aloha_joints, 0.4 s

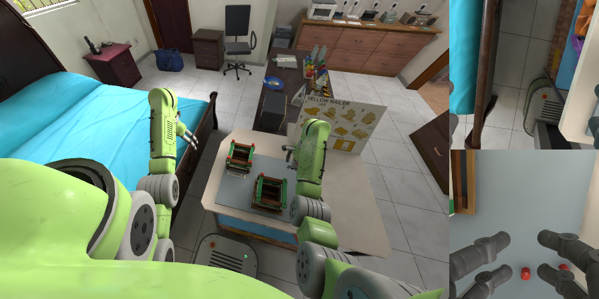R joints 1 17 29 64 122 146 112, 574 -208 111, -2 0 -100, 99 15 -2, 25, tips 18 -20 146, 18 21 147, -18 20 147, -18 -20 146. L joints 21 -17 92 40 115 153 -165, 471 347 212, 0 0 -100, 18 -98 0, 126, tips 18 74 147, 18 -74 147, -18 -74 147, -18 74 147. Torso joints 751. Base. Camera 104 20 788, 56 16 -81, 27 -96 0
[0.368, -0.292, 1.606, 0.693, 2.015, 2.676, -2.882, 1.00, 0.018, 0.074, 0.147, 0.018, -0.074, 0.147, -0.018, -0.074, 0.147, -0.018, 0.074, 0.147, 0.023, 0.303, 0.514, 1.119, 2.122, 2.546, 1.951, 0.19, 0.018, -0.020, 0.146, 0.018, 0.021, 0.147, -0.018, 0.020, 0.147, -0.018, -0.020, 0.146, 0.751, 0.000, 0.000, 0.000]

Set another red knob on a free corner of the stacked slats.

[0.368, -0.292, 1.607, 0.692, 2.014, 2.677, -2.883, 1.00, 0.018, 0.074, 0.147, 0.018, -0.074, 0.147, -0.018, -0.074, 0.147, -0.018, 0.074, 0.147, 0.145, 0.656, 0.148, 0.901, 2.418, 2.107, 2.370, 0.20, 0.018, -0.020, 0.146, 0.018, 0.021, 0.147, -0.018, 0.020, 0.146, -0.018, -0.020, 0.146, 0.751, 0.000, 0.000, 0.000]
